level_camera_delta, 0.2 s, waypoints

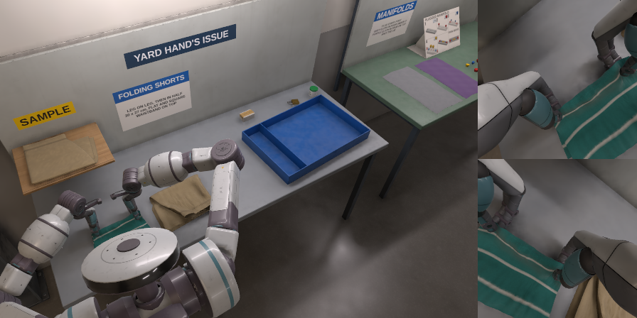R -463 1475 987, 23 88 -41, -52 47 71, 0, tips 20 51 151, 27 70 154, 6 68 153. L -625 1473 897, 25 88 -40, 36 -47 -81, 0, tips 20 -50 152, 25 -69 154, 6 -66 153. Base. Camera 2328, 2 73 68, 100 -2 0

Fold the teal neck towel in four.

R499499502501500501500t504519492i502485494m501495498 L499500501501500500501t504480492i503517494m500504498 B500500500
